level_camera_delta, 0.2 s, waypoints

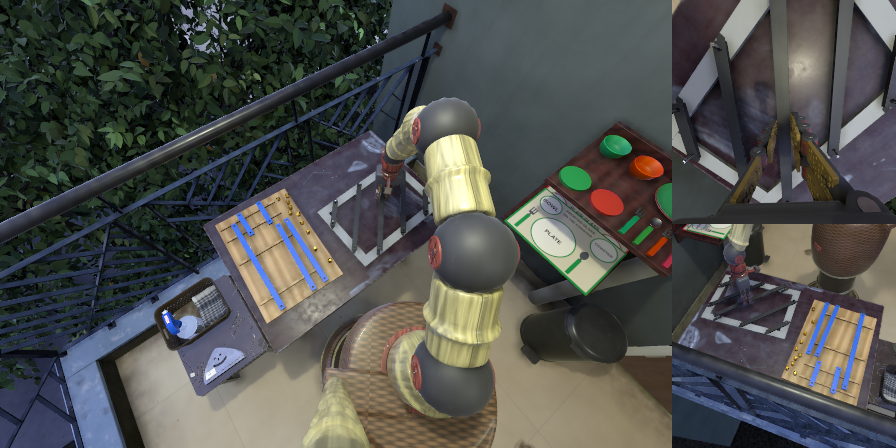R 192 1001 597, 0 100 0, -99 0 10, 20. Base. Camera 1682, 0 91 43, 100 0 0

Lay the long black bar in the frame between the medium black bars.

R499503501500500500493 B500500500
